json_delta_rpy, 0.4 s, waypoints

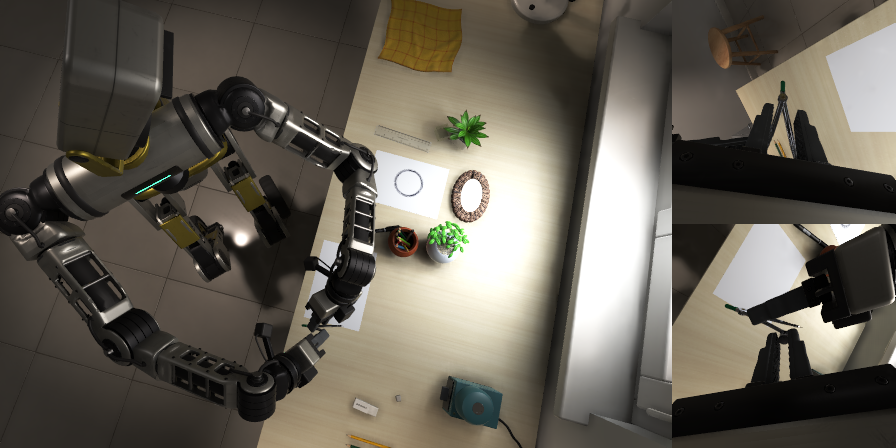R 528 123 943, -9 58 -81, -10 80 59, 12. L 501 133 892, 27 -59 -76, 3 79 -61, 26. Camera 481 195 1803, -17 9 -98, 50 86 0

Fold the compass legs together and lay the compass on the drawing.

{"right": {"position": {"x": -0.1, "y": -0.2, "z": 0.1}, "grip": 0.00}, "left": {"position": {"x": 0.1, "y": -2.7, "z": 2.3}, "rotation": {"roll": -0.2, "pitch": -0.3, "yaw": -0.1}, "grip": 0.11}}
